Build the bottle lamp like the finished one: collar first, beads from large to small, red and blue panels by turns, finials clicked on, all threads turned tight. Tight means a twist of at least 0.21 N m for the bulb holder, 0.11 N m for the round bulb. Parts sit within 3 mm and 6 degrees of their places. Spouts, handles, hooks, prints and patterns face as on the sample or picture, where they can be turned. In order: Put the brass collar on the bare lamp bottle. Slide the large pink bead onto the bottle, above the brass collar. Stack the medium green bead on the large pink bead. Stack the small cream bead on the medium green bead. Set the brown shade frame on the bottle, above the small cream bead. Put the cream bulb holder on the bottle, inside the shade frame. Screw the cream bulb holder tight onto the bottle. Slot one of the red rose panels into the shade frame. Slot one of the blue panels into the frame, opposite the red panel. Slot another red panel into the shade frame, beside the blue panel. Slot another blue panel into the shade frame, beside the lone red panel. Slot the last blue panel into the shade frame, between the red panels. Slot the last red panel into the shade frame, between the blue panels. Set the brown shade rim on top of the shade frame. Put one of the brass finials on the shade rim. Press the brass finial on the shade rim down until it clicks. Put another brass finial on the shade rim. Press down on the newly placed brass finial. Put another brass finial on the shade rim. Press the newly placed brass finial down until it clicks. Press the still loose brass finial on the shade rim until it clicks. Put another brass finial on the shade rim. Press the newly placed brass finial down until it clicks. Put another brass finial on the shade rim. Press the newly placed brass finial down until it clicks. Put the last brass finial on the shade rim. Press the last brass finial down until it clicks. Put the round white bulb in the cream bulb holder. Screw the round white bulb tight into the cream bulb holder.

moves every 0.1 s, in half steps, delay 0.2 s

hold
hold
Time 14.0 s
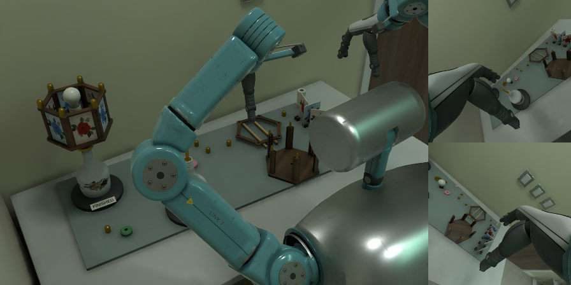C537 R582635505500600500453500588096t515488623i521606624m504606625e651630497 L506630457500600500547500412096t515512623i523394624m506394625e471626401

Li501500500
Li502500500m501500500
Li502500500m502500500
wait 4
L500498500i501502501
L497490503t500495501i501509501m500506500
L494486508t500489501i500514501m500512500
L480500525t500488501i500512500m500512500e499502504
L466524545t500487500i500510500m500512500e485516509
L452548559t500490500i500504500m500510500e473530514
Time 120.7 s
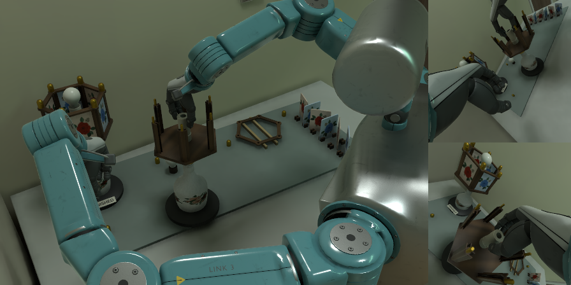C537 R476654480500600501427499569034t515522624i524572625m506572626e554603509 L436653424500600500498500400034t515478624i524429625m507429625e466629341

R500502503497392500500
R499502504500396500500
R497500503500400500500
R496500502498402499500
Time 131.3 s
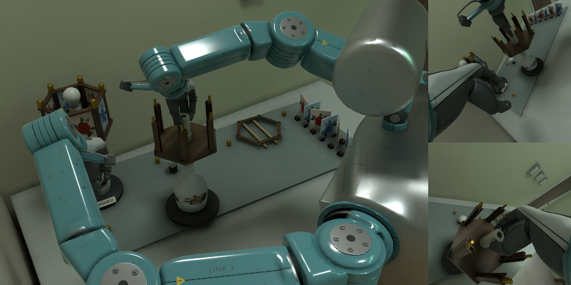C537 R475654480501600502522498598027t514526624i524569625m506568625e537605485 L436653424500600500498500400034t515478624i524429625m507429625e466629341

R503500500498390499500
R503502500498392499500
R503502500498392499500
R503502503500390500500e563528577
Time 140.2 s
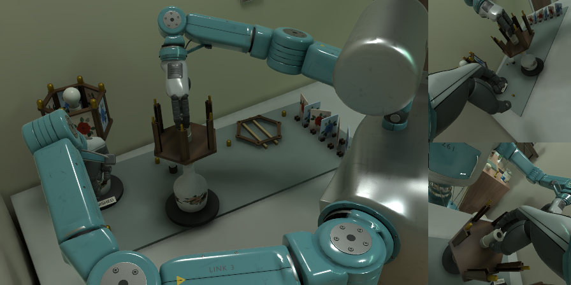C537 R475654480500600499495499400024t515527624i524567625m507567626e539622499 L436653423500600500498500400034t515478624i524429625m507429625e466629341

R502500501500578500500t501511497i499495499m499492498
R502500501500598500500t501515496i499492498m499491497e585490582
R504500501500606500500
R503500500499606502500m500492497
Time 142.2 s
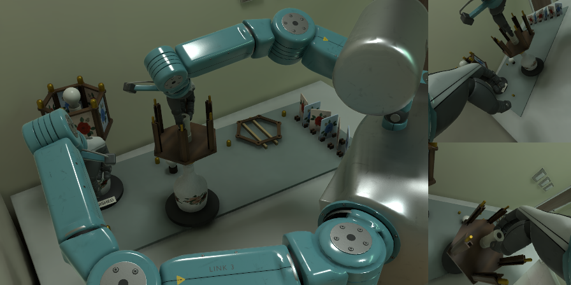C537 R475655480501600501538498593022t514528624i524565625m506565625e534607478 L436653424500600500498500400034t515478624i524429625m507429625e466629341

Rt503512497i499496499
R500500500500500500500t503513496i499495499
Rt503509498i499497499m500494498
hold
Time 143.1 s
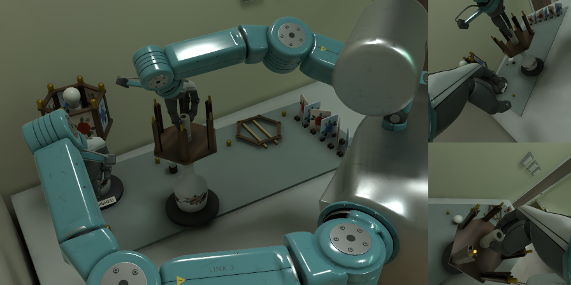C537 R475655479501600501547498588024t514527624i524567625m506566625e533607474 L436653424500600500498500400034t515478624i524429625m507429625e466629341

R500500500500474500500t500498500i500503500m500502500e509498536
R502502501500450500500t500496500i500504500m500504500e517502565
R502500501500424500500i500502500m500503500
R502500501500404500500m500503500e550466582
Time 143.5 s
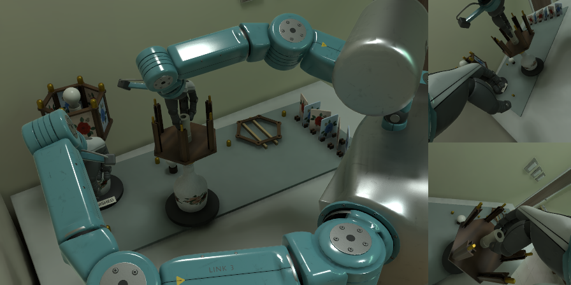C537 R475655479500600502530498595030t514525624i524570625m506569626e535607481 L436653423500600500498500400034t515478624i524429625m507429625e466629341

R503498500498394499500t501499500
R504500501498390499500i500501500
R503500503498390499500
R502500501498390499500t500499500
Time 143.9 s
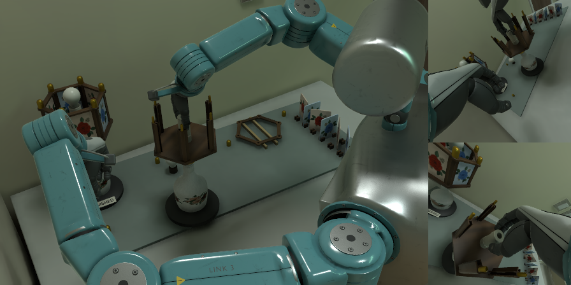C537 R475654480499600502448498586034t515523624i524571625m506572626e546602498 L436653423500600500498500400034t515478624i524429625m507429625e466629341

R502502501498392499500
R502502501498392499500e558534568
R500502503499394502500
R500500503497398500500
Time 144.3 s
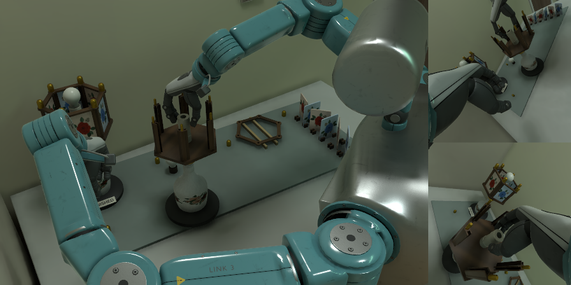C537 R476654480499600501403499524035t515522624i524572625m506572626e559607515 L436653424500600500498500400034t515478624i524429625m507429625e466629341

R499502504498402499500
R497502503498404499500
R497502503500402500500e478536495
R499500502500398500500
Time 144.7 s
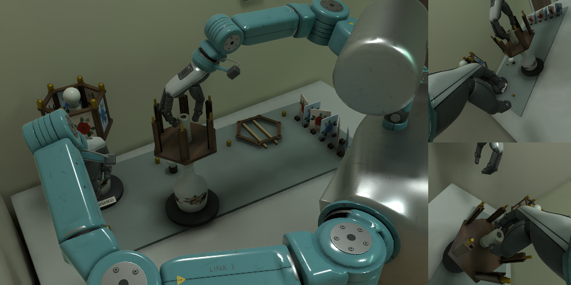C537 R476655481500600499411499455035t515522624i524572625m506572626e562617521 L436653424500600500498500400034t515478624i524429625m507429625e466629341

R497500500500396500500
R496502499500394500500
R497502497500400500500
R498500499500416500500
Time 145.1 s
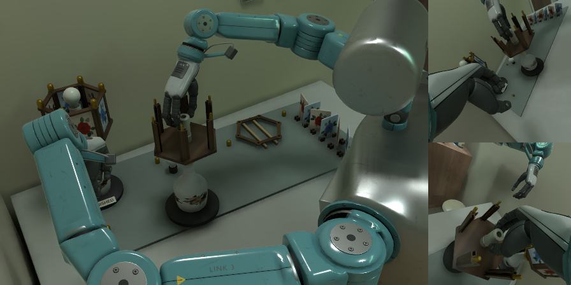C537 R475655481500600498465498406035t515522624i524572625m506572626e551623513 L436653424500600500498500400034t515478624i524429625m507429625e466629341

R500500500502438501500
R500500500502466501500
R500500500
hold
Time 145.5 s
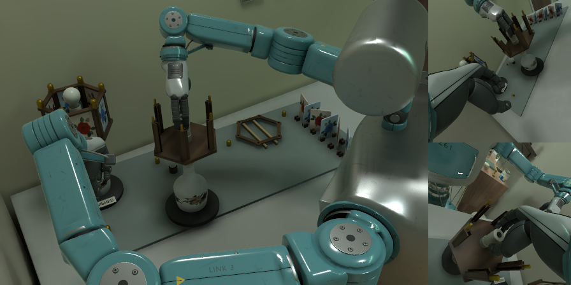C537 R475655480500600497502497400035t515522624i524572625m506572626e538622497 L436653423500600500498500400034t515478624i524429625m507429625e466629341

hold
Rm500498499
R500500500501502498500t500504500i500496500m500494499
R500500500500504500500m500495500
R500500500500504500500i500496500m500496500
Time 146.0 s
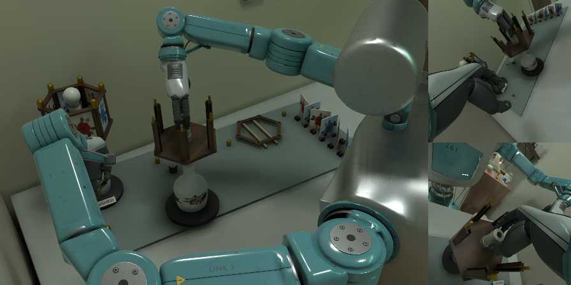C537 R475655481500600498502498400034t515522624i524572625m506571625e538622497 L436653424500600500498500400034t515478624i524429625m507429625e466629341

R500500503500506500500t500503500i500496500m500501500
R500500503500510500500i500495500
R500500503500528500500t500503500i499500500e533500545
R502502501500552500500t500503501
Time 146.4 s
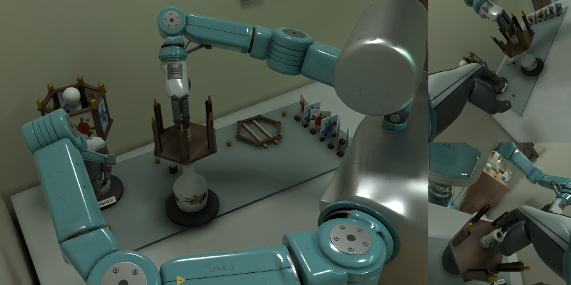C537 R475654480500600498498498400026t515527624i524568626m506568625e540623499 L436653423500600500498500400034t515478624i524429625m507429625e466629341

R503502503500578500500t500503500
R502500501500598500500t500504500
R501500498500606500500t501504498i500496499m500498499e584476565
R503498497499606502500t502509497i499493498m500495498
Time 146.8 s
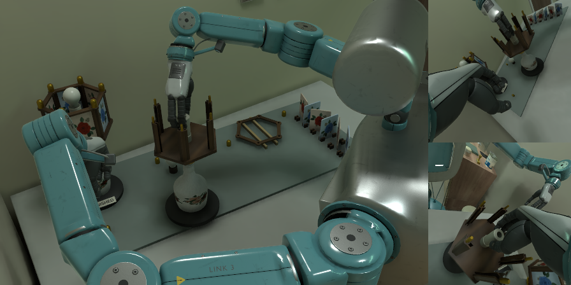C537 R475655481500600500448500414025t515529624i524569626m506569625e553623515 L436653424500600500498500400034t515478624i524429625m507429625e466629341

R503500497499602502500t502515496i499490498m500493498
R503498497499598502500t502514496i499491498
R501498496499598502500
R501498496499600502500t503514496e491444472
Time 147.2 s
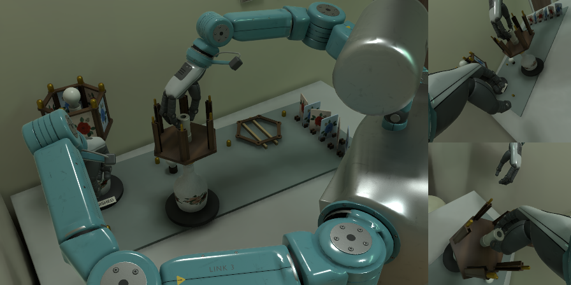C537 R476655481499600500407500464021t514530624i524567625m506566624e563613520 L436653424500600500498500400034t515478624i524429625m507429625e466629341

R500498497500602500500
R498498496500606500500e455450441
R498498496500610500500
R497498497502612501500
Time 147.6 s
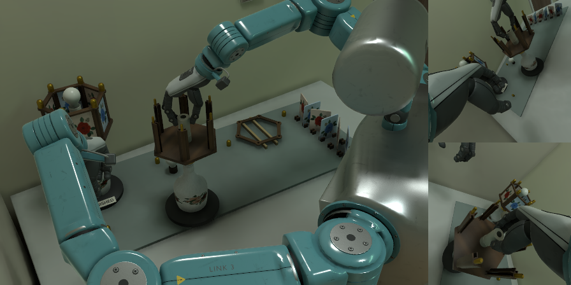C537 R476655480499600500406499534021t514530624i524567625m506566624e559603512 L436653424500600500498500400034t515478624i524429625m507429625e466629341

R496498499502612501500e431484408
R496498499501612498500
R496498499501612498500t505514496
R494498498500610500500e432548416
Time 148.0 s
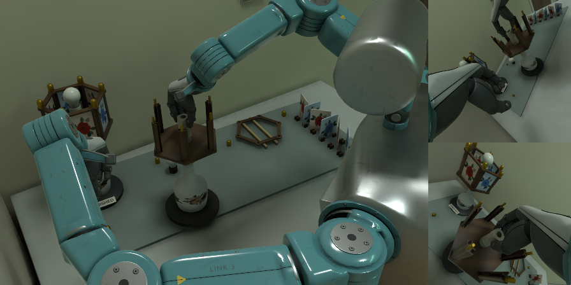C537 R476655480499600501458499591021t513530624i524566625m506566624e545599495 L437653423500600500498500400034t515478624i524429625m507429625e466629341

R496498499500602500500
R499502502501584498500e460528416
R500500500501558498500e478506428
R497498500500528500500
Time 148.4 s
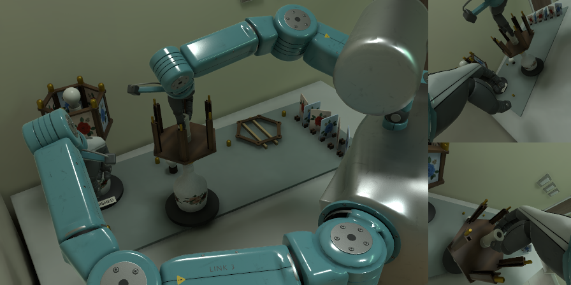C537 R475655480500600501531499595022t513529624i524566625m506566624e534607478 L437653424500600500498500400034t515478624i524429625m507429625e466629341

Rt506515495
hold
hold
R499498502t505512497i499494499m500497499
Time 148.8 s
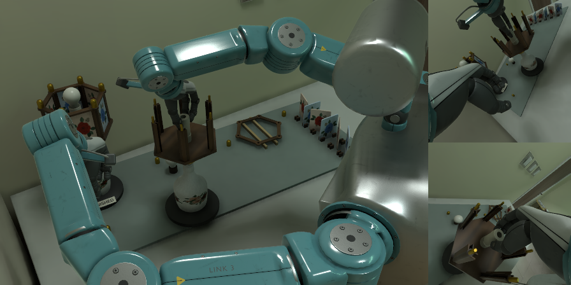C537 R475655479501600502548498588021t514530624i524566625m506566624e533607474 L437653424500600500498500400034t515478624i524429625m507429625e466629341

Rt502504499i499498499m500499499
R499498502498496499500t500499500i500500499m500501500
R499498502498490499500t500499500i500501500m500501500
R500500500498472499500t501499500i500502500m500502500e509498536
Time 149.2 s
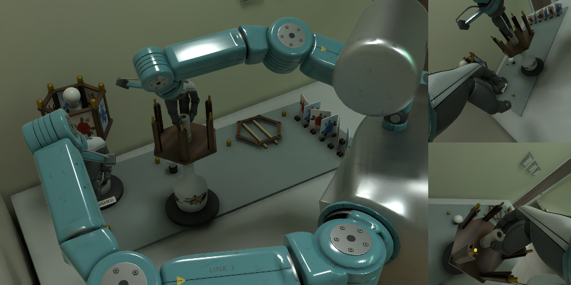C537 R475655480501600502547498588024t513528624i524567625m506567624e533607474 L436653423500600500498500400034t515478624i524429625m507429625e466629341

R503502500498448499500t501499500i500503500m500503500e517500565
R503500500497422500500t501497500i500504500m500504500
R503500500498402499500i500502500m500502500e551466583
R503500500498392499500t500497500i500501500
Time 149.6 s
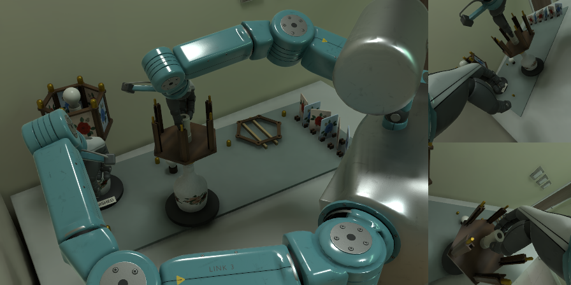C537 R475655480500600502504498600030t514525624i524571625m506571625e537605485 L436653424500600500498500400034t515478624i524429625m507429625e466628341

R504502498498390499500t501498500
R504500501498392499500t501498500
R504500501500392500500i500501500m500501500
R502500501498390499500m500501501
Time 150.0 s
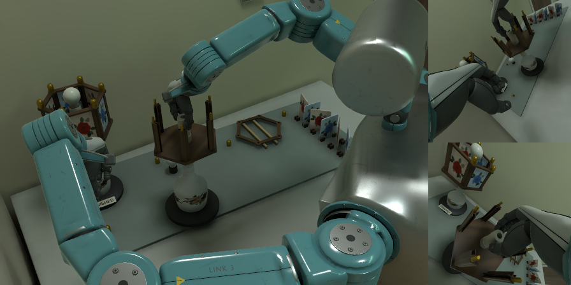C537 R476655480500600501431499573033t515523624i524571625m506571625e550602503 L436653424500600500498500400034t515478624i524429625m507429625e466629341

R502502501498390499500
R500502503497396500500e547542553
R500502503497400500500
R497500503498402499500
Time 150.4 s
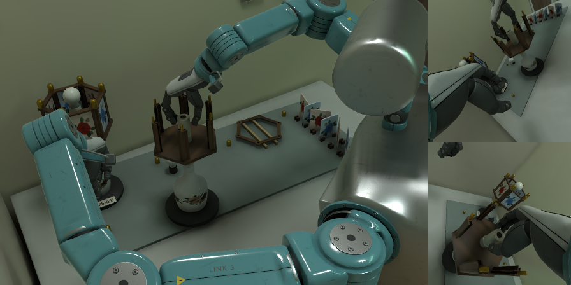C537 R476655480499600500400499504034t515522624i524572625m506572625e562610518 L436653424500600500498500400034t515478624i524429625m507429625e466629341

R497502503500402500500
R497502503500402500500e477536494
R499502502500398500500
R496498499500396500500
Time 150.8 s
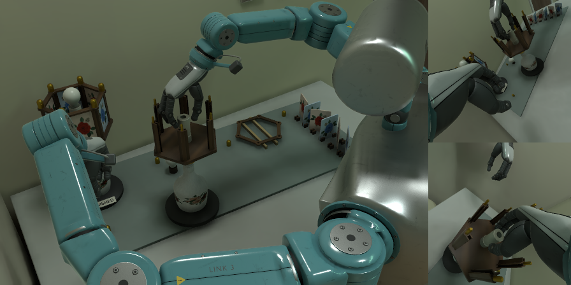C537 R476655481499600499422499438034t515522624i524572625m506572625e561619520 L436653424500600500498500400034t515478624i524429625m507429625e466629341

R496502499500394500500
R498502499500400500500
R498500499500418500500
R498498499502442501500
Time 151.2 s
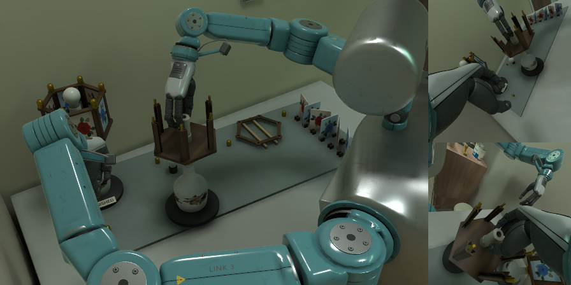C537 R475655481500600498475498403034t515522624i524572625m506572625e546624508 L436653424500600500498500400034t515478624i524429625m507429625e466629341

R500500500503470500500
R502500501
R502500501503498500500
R500500500
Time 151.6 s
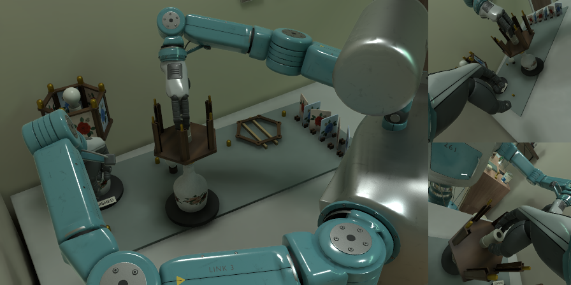C537 R475655481500600498502498400034t515522624i524572625m506572625e538622497 L436653424500600500498500400034t515478624i524429625m507429625e466629341

hold
Rt500501501m500498500
R500500500500502500500t500504501i500496501m500495500
Rt500505500i500496500m500495500
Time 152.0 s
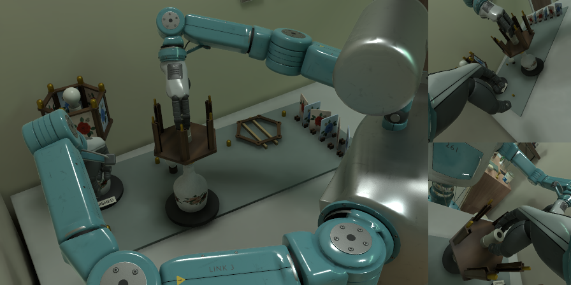C537 R475655481500600499502499400034t515522624i524572625m506572625e538622497 L436653424500600500498500400034t515478624i524429625m507429625e466629341

R500500500500504500500t500506500i500495500m500495500
R499500502500504500500t500506500i500494500m500500499
R500500503500520500500t500505500i499500500
R500500503500542500500t501508498i499496499m500494498e542504562
